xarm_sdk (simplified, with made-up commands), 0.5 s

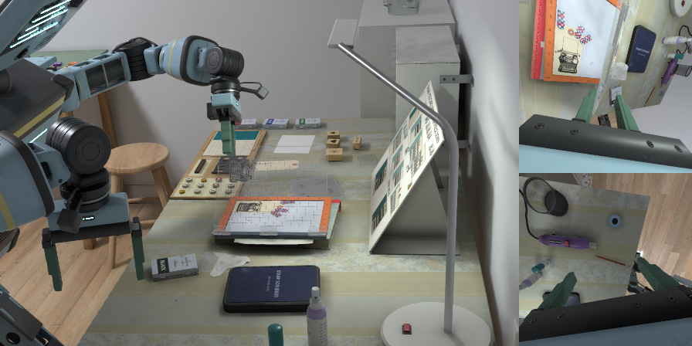R 437 -337 254, -2 -2 -100, -94 -35 2, 110. L 494 304 197, 9 -52 -85, 2 -85 53, 34. Base. Camera 875 -1213 808, -19 90 -40, 98 17 -7
right.set_servo_cartesian([437.3, -336.7, 253.7, 178.7, -0.9, -69.6])
right.set_gripper_position(848)
left.set_servo_cartesian([494.1, 304.1, 196.7, 148.2, -3.6, 3.8])
left.set_gripper_position(261)
base.move(0.0, 0.0, 0.0)

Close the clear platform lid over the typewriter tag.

right.set_servo_cartesian([437.7, -336.8, 253.6, 178.7, -0.9, -69.6])
right.set_gripper_position(850)
left.set_servo_cartesian([497.8, 358.3, 126.8, 138.2, 0.4, 0.1])
left.set_gripper_position(260)
base.move(0.1, 0.0, 0.0)
